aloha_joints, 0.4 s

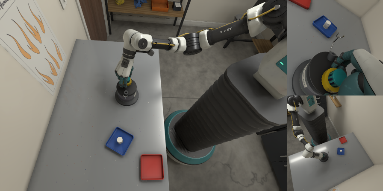R joints 26 31 83 55 -84 -43, 523 -369 964, -1 -1 -100, 74 67 -1, 56, tips 15 12 124, 24 82 125, 6 83 125, -10 41 65, -22 39 59. Torso joints 461. Base. Camera 681 40 1605, -27 -40 -88, -90 43 9
[0.451, 0.548, 1.444, 0.967, -1.458, -0.758, 0.58, 0.015, 0.012, 0.124, 0.024, 0.082, 0.125, 0.006, 0.083, 0.125, -0.010, 0.041, 0.065, -0.022, 0.039, 0.059, 0.461, 0.000, 0.000, 0.000]

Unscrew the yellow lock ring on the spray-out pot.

[0.293, 0.378, 1.674, 0.281, -1.328, 0.169, 0.58, 0.015, 0.011, 0.124, 0.024, 0.083, 0.126, 0.006, 0.083, 0.125, -0.010, 0.041, 0.065, -0.021, 0.039, 0.059, 0.461, 0.000, 0.000, 0.000]
